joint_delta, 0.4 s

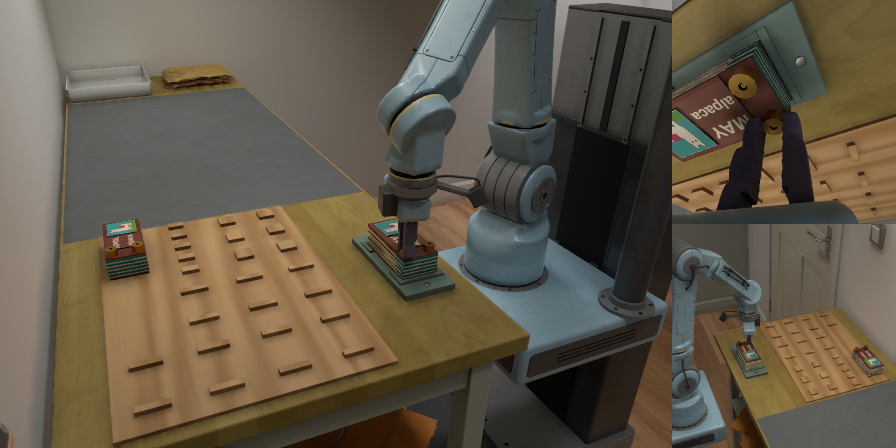R joints -16 4 9 133 -14 50 26, 348 127 846, 1 0 -100, 24 97 0, 15. Torso joints 334. Camera 714 749 1247, -34 -83 -45, -92 38 -1

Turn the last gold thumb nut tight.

R498500494499503499586485
